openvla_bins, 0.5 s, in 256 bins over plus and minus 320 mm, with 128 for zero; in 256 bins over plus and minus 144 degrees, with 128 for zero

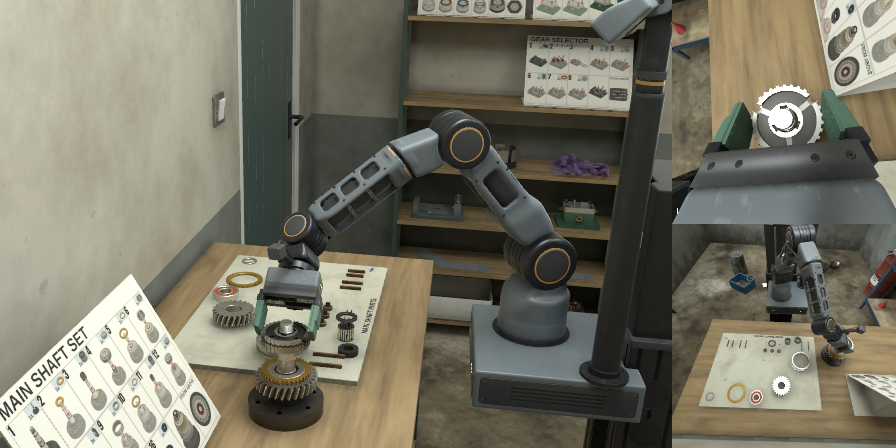R -88 180 1351, -15 84 -52, -98 -8 16, 83. Base. Camera 793, 2 -94 -34

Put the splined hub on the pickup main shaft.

128 141 133 128 128 128 199 128 128 128
